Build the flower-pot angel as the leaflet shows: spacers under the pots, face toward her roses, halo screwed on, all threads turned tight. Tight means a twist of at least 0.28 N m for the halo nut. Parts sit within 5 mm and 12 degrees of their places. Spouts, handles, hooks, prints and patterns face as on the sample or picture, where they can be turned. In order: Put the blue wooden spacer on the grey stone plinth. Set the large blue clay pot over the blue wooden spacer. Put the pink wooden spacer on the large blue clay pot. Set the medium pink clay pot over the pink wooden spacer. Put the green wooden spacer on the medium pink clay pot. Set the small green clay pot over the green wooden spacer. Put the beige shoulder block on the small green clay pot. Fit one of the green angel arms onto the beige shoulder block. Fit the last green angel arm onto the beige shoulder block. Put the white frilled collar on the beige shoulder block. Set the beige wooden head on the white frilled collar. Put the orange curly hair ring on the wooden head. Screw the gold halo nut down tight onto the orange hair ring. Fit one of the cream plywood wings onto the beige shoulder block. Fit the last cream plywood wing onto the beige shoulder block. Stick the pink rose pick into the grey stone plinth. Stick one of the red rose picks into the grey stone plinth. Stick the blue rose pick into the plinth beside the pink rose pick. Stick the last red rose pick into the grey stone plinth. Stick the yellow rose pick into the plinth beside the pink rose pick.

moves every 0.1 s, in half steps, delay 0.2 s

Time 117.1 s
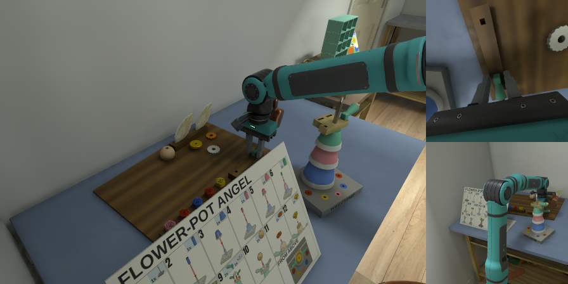C535 R538638429500600500422500563029

hold
R502498499500500500494
hold
R502498499500500500494
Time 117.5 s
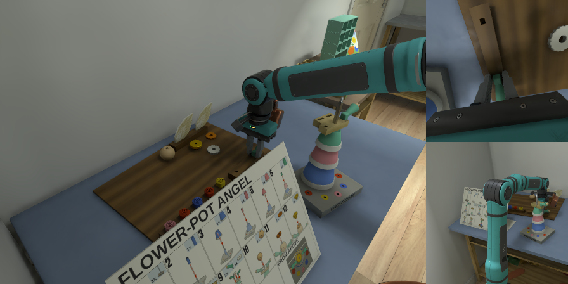C535 R538639428500600500422500563017

hold
R502498499500498500495
hold
R502498499500500500495
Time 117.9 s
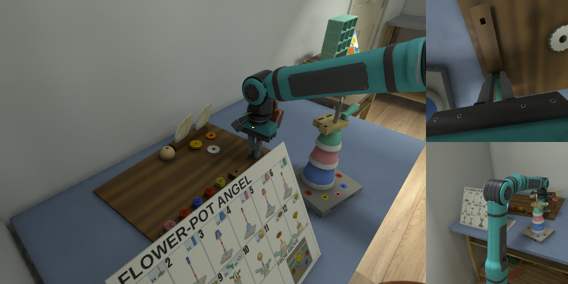C535 R538639428501600500422500563014

hold
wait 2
R503480500
R503462500
R503446500500498500500
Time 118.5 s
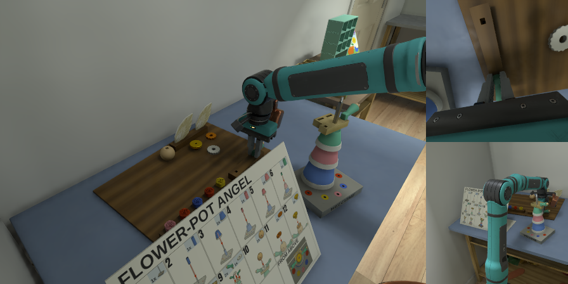C535 R538638428501600500422500563014

R504442499500494500500
R506446495500484500500
R511454491500474500500
R514456489501464502500
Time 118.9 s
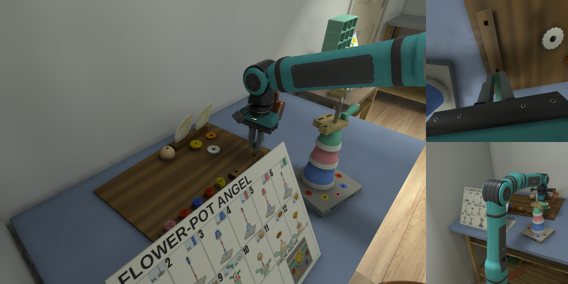C535 R539629428501600500420500560014

R517456486501458502500
R520454486500454500500
R520454483502454499500
R519458483502454499500
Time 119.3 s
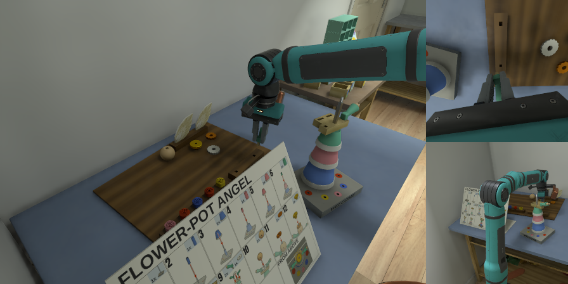C535 R542622426500600501408500539014

R519460483502454499500
R520462482500454500500
R521464482500454500500
R522466481500454502500
